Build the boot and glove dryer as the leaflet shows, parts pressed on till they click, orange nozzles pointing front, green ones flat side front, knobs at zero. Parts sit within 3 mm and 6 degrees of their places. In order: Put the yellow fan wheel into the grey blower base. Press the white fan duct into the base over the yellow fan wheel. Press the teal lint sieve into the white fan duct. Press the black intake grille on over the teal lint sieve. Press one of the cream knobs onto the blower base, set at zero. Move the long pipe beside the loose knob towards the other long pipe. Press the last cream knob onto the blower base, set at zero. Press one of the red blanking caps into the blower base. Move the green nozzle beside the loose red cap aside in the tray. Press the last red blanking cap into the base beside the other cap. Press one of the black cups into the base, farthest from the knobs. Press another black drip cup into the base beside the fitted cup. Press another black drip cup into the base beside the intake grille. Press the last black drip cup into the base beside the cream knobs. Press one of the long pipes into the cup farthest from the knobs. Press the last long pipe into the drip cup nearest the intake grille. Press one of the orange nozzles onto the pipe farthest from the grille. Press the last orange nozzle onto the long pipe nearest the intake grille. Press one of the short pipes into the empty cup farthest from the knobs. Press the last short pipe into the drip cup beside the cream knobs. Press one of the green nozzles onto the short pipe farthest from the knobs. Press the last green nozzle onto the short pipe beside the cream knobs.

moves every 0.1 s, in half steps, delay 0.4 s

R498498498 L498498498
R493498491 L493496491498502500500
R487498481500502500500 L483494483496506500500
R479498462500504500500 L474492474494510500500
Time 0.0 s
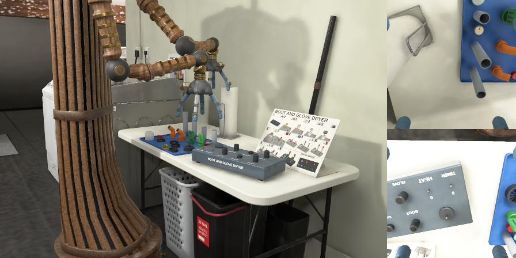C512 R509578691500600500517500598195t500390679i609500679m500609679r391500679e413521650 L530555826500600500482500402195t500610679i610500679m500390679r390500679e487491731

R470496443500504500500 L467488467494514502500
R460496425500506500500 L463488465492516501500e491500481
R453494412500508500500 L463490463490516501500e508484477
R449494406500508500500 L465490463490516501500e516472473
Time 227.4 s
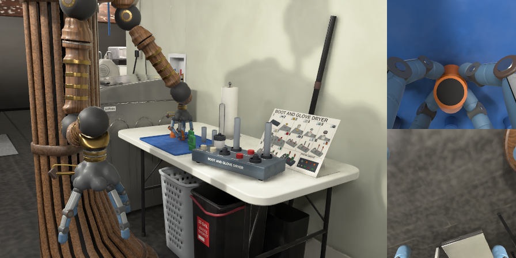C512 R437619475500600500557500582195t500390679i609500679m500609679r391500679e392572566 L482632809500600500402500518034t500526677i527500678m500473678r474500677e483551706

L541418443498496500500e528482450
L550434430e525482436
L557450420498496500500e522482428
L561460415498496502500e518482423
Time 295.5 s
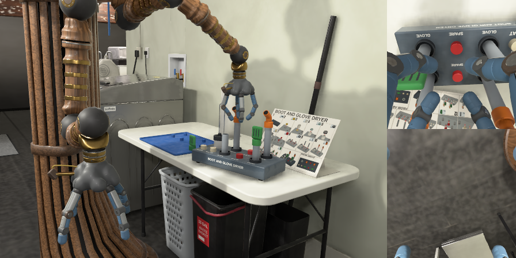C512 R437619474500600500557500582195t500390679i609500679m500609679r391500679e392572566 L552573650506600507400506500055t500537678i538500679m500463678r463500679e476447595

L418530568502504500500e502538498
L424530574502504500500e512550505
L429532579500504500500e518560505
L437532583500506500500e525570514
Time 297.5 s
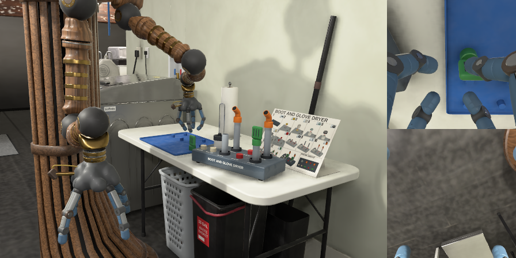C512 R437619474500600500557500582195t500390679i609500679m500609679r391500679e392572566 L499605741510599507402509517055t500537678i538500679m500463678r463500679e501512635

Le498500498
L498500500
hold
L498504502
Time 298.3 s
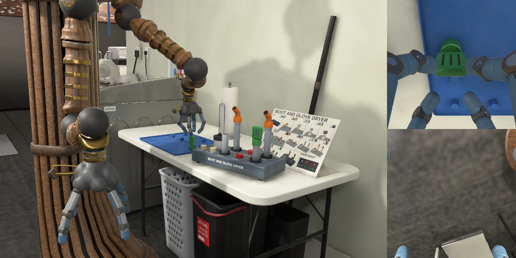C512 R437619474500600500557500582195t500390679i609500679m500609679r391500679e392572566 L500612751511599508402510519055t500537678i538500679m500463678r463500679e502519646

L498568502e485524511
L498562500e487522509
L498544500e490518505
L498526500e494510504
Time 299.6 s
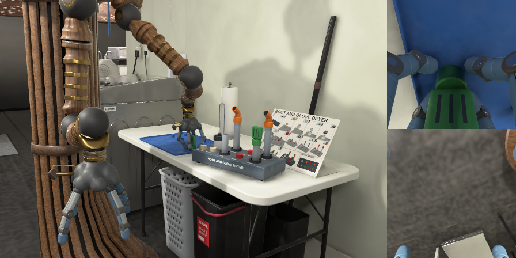C512 R437619474500600500557500582195t500390679i609500679m500609679r391500679e392572566 L500635751511599508402510519054t500537679i537500679m500463679r463500679e497528649

Lt500488495i484500493m500516493r517500492
Lt500479488i469500482m500531482r532500481
Lt500475485i463500476m500536477r537500475
Lr536500477
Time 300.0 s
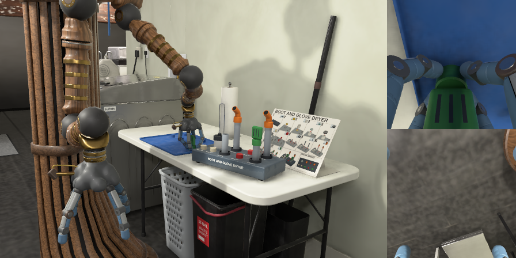C512 R437619474500600500557500582195t500390679i609500679m500609679r391500679e392572566 L500635751511599508402510519039t500529678i529500678m500471678r472500678e497528649

Lm499534478
hold
hold
L496486498
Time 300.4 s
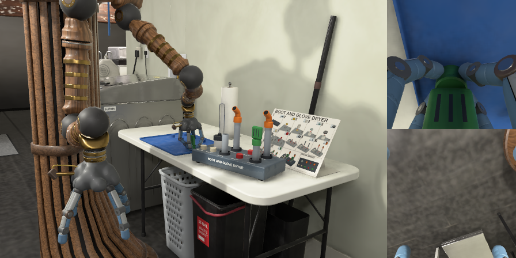C512 R437619474500600500557500582195t500390679i609500679m500609679r391500679e392572566 L500635751511599508402510519034t500527677i527500678m501473677r474500677e497528649

L493472491
L486460471
L476456448500498500500e498462446
L470456423500496500500e494450427
L467460407498494500500e485442415
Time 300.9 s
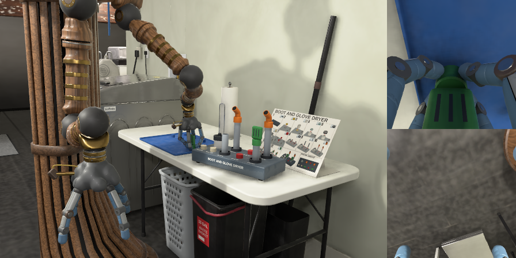C512 R437619474500600500557500582195t500390679i609500679m500609679r391500679e392572566 L500633751511599508402510519034t500527677i527500678m500473677r474500677e497528649

L470460399498494502500e479434410
L476458398498494502500e477424410
L488458399498492502500e475416414
L498454402498492502500e475404418
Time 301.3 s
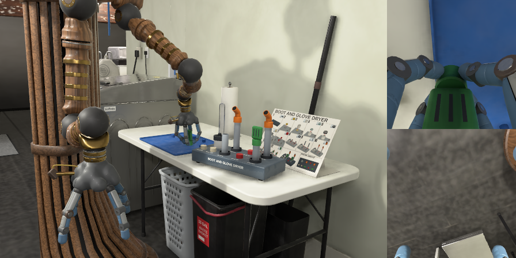C512 R437619474500600500557500582195t500390679i609500679m500609679r391500679e392572566 L495624737512599509402510517034t500527677i527500678m500473677r474500677e496520637

L512452403498494502500e478392428
L524450406498492502500e481384440
L539450413498492502500e486378451
L555450420498492502500e474394454
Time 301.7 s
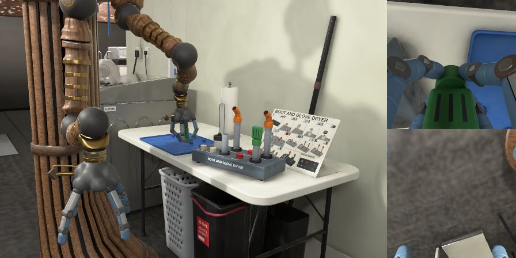C512 R437619474500600500557500582195t500390679i609500679m500609679r391500679e392572566 L491615715511599509401510511034t500527677i527500678m500473677r474500677e490504617

L568450427498492502500e471408464
L577450436500494502500e468428471
L584454449500494502500i464500476m499534479r535501478e479442482
Re502498500 L590458455500494500500e502438500
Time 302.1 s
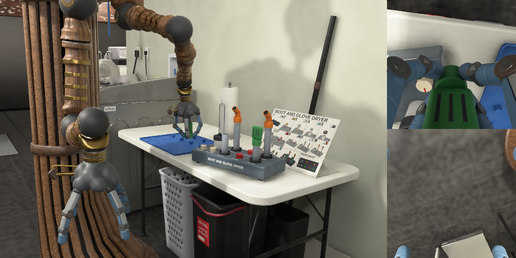C512 R437619474500600500557500582195t500390679i609500679m500609679r391500679e392572566 L497603694510599508401509505034t500527677i527500678m500473677r474500677e485480603

L597462464498494500500
L601468470498494500500
L592482477500494500500e528472522
L578500484e530488523
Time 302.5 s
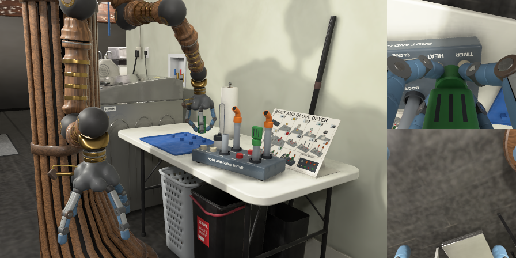C512 R437619474500600500557500582195t500390679i609500679m500609679r391500679e392571566 L515593680508599509400508500034t500527677i527500678m500473677r474500677e479464596

L553512492500498498500e521510516
Re506504498 L526518496e513520509
L508514499
L500502500498500498500
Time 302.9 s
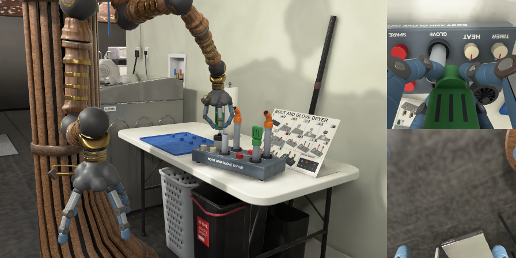C512 R437619474500600500557500582195t500390679i609500679m500609679r391500679e392572566 L536588674507599509400507496034t500527677i527500677m500473677r474500677e485453600

hold
hold
L500504504500498498500
L498508504
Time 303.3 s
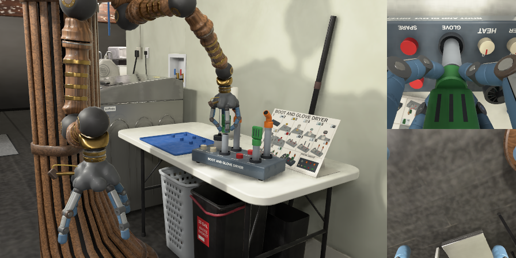C512 R437619474500600500557500582195t500390679i609500679m500609679r391500679e392572566 L542591672507599509400508495034t500527677i527500677m500473677r474500677e488454603

L498514504
L498520502
Re506500498 L498528502e494540496
L498532502e485556489
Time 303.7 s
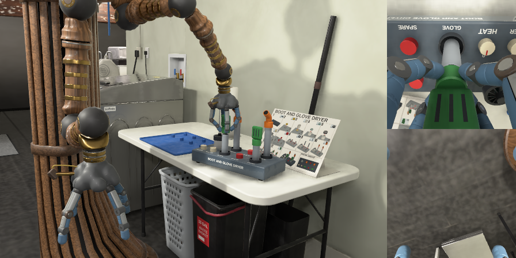C512 R437619474500600500557500582195t500390679i609500679m500609679r391500679e392572566 L541592673508599509401509494034t500527677i527500677m500473677r474500677e488455603

L496534504e489550493
L498534504e500536502
L498530504i465500478m500534478r536500477e504524504
L498520504e500520502
